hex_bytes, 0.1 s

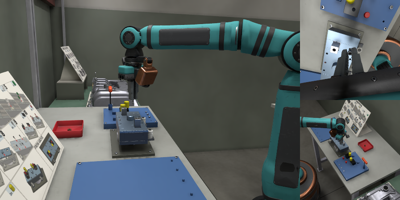R -60 206 918, 0 100 1, 75 -1 66, 9. Camera 1241, 1 23 97, 100 -3 0

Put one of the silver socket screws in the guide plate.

80272481480480D6CCFEF
